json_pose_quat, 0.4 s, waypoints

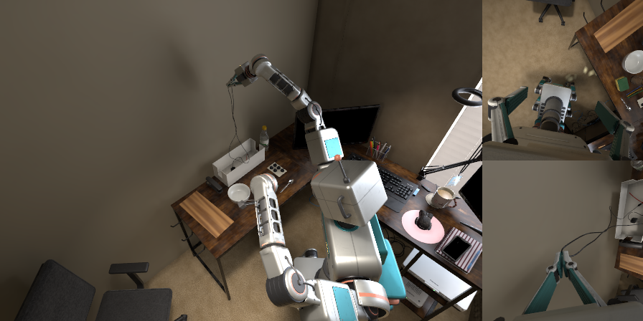R 606 -686 699, 65 -44 -62, -51 35 -78, 2. L 419 -11 425, 0 0 -100, 0 -100 0, 144. Camera 412 604 1462, 9 -69 -72, -100 -7 -6
{"right": {"position": [0.606, -0.686, 0.699], "rotation": [0.203, -0.419, 0.797, -0.385], "gripper": 0.002}, "left": {"position": [0.419, -0.011, 0.425], "rotation": [0.000, -1.000, -0.001, -0.001], "gripper": 0.144}}

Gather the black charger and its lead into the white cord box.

{"right": {"position": [0.606, -0.686, 0.689], "rotation": [0.195, -0.422, 0.803, -0.373], "gripper": 0.000}}
